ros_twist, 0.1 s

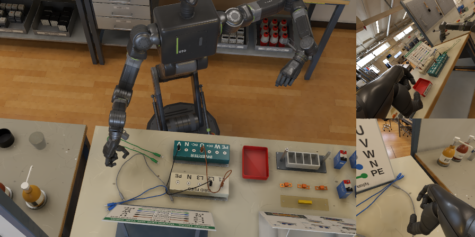R 473 -444 84, 33 31 -89, 36 -91 -19, 23, tips 16 20 106, 17 72 108, 7 43 74, -10 40 66, -22 39 60. L 357 350 252, 24 -35 -90, -52 74 -43, 10, tips 17 -29 106, 17 -65 108, 6 -43 74, -10 -40 66, -21 -39 60. Base. Camera 1291 -406 1716, -51 15 -85, 26 97 1

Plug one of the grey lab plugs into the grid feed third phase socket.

right_twist: {linear: {x: 0.219, y: -0.010, z: 0.003}, angular: {x: -0.30, y: -0.09, z: -0.16}}
right_gripper: {position: 0.012}
right_thumb: {thumb_x: 0.002, thumb_y: 0.021, thumb_z: 0.002}
right_index: {index_x: 0.007, index_y: -0.015, index_z: 0.005}
right_middle: {middle_x: 0.000, middle_y: 0.000, middle_z: 0.000}
right_ring: {ring_x: 0.000, ring_y: 0.000, ring_z: 0.000}
right_little: {little_x: 0.000, little_y: 0.000, little_z: 0.000}
left_twist: {linear: {x: 0.000, y: 0.000, z: 0.000}, angular: {x: 0.00, y: 0.00, z: 0.00}}
left_gripper: {position: 0.011}
left_thumb: {thumb_x: 0.000, thumb_y: 0.000, thumb_z: 0.000}
left_index: {index_x: 0.000, index_y: 0.000, index_z: 0.000}
left_middle: {middle_x: 0.000, middle_y: 0.000, middle_z: 0.000}
left_ring: {ring_x: 0.000, ring_y: 0.000, ring_z: 0.000}
left_little: {little_x: 0.000, little_y: 0.000, little_z: 0.000}
cmd_vel: {linear: {x: 0.000, y: 0.000}, angular: {z: 0.00}}
